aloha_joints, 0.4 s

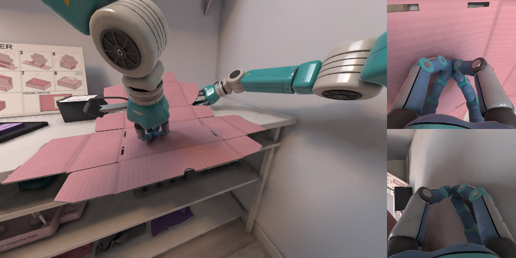R joints 62 43 -46 50 -66 37 -32, 737 -262 827, 65 60 -46, -58 0 -82, 4, tips 0 -8 123, 9 0 124, 0 9 123, -97 0 108. L joints 122 13 -114 96 -107 52 166, 481 -47 814, 55 -5 -83, 58 74 34, 0, tips 0 6 121, 5 0 119, 0 -5 120, -7 0 118. Torso joints 328. Base. Head -21 23. Camera 164 -34 953, 86 -33 -39, -36 -93 0
[2.121, 0.228, -1.993, 1.682, -1.860, 0.908, 2.889, 0.00, 0.000, 0.006, 0.121, 0.005, 0.000, 0.119, 0.000, -0.005, 0.120, -0.007, 0.000, 0.118, 1.080, 0.757, -0.801, 0.871, -1.157, 0.647, -0.556, 0.03, 0.000, -0.008, 0.123, 0.009, 0.000, 0.124, 0.000, 0.009, 0.123, -0.097, 0.000, 0.108, 0.328, 0.000, 0.000, 0.000, -0.371, 0.404]

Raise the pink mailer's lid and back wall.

[2.097, 0.213, -2.006, 1.667, -1.868, 0.901, 2.892, 0.09, 0.000, 0.011, 0.123, 0.014, 0.000, 0.123, 0.000, -0.014, 0.123, -0.013, 0.000, 0.123, 1.085, 0.754, -0.801, 0.861, -1.154, 0.654, -0.556, 0.02, 0.000, -0.009, 0.124, 0.008, 0.000, 0.124, 0.000, 0.008, 0.124, -0.097, 0.000, 0.107, 0.327, 0.000, 0.000, 0.000, -0.371, 0.404]
